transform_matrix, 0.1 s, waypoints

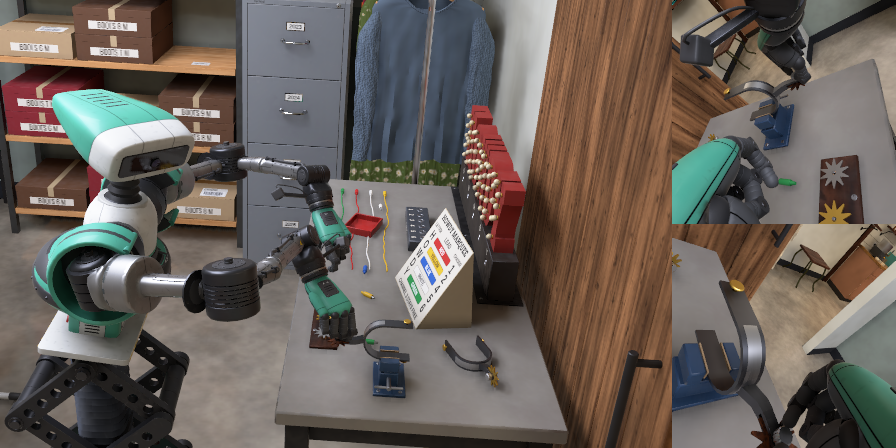R 510 -118 110, 6 -4 -100, 62 -78 7, 6, tips 17 31 106, 18 60 107, 7 44 73, -9 40 66, -21 39 59. L 482 124 150, 1 -3 -100, -45 89 -3, 30, tips 16 -16 107, 16 -78 107, 6 -44 75, -10 -40 66, -22 -39 60. Base. Camera 438 -1522 1033, 4 91 -42, 100 -2 5
right matrix: 0.785 0.616 0.058 0.510 0.619 -0.784 -0.045 -0.118 0.018 0.071 -0.997 0.110; gripper: 0.006; thumb: 0.017 0.031 0.106; index: 0.018 0.060 0.107; middle: 0.007 0.044 0.073; ring: -0.009 0.040 0.066; little: -0.021 0.039 0.059
left matrix: -0.895 -0.447 0.009 0.482 -0.447 0.894 -0.028 0.124 0.004 -0.029 -1.000 0.150; gripper: 0.030; thumb: 0.016 -0.016 0.107; index: 0.016 -0.078 0.107; middle: 0.006 -0.044 0.075; ring: -0.010 -0.040 0.066; little: -0.022 -0.039 0.060
base: 0.000 0.000 0.000

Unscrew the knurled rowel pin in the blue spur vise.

right matrix: 0.870 0.491 0.044 0.509 0.493 -0.868 -0.060 -0.117 0.009 0.074 -0.997 0.111; gripper: 0.000; thumb: 0.019 0.040 0.102; index: 0.020 0.051 0.103; middle: 0.007 0.044 0.071; ring: -0.009 0.040 0.063; little: -0.021 0.039 0.058
left matrix: -0.893 -0.449 0.008 0.481 -0.449 0.893 -0.028 0.123 0.005 -0.029 -1.000 0.150; thumb: 0.016 -0.015 0.107; index: 0.015 -0.078 0.108; middle: 0.006 -0.044 0.074; little: -0.021 -0.039 0.060
base: 0.000 -0.001 0.000
